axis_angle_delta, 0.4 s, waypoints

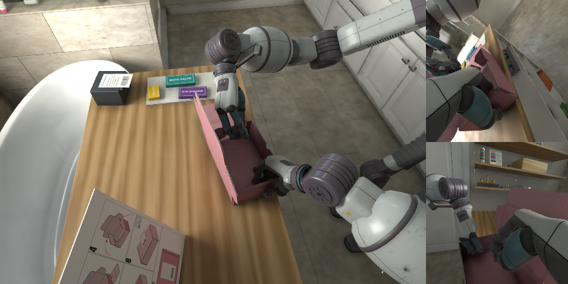R 762 -46 135, -29 46 -84, 50 82 28, 0, tips 19 53 149, 32 64 154, 5 63 154. L 716 94 31, 35 10 -93, -19 98 4, 3, tips 22 -49 151, 30 -73 153, 6 -73 154. Base. Camera 897 404 723, -7 -59 -81, -99 14 -2

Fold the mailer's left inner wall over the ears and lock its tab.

right position: 0.5 -4.8 -0.3; rotation: 0.46 0.63 -0.62 17.6; thumb: 0.1 0.8 -0.2; index: 0.0 -0.4 -0.2; middle: 0.1 -0.3 -0.1
left position: 0.0 0.0 -0.6; rotation: 0.58 0.79 0.22 0.4; gripper: 0.0; thumb: 0.2 -2.1 -0.9; index: 0.0 1.4 -0.5; middle: 0.0 0.9 -0.4
base: 0.0 0.0 0.0
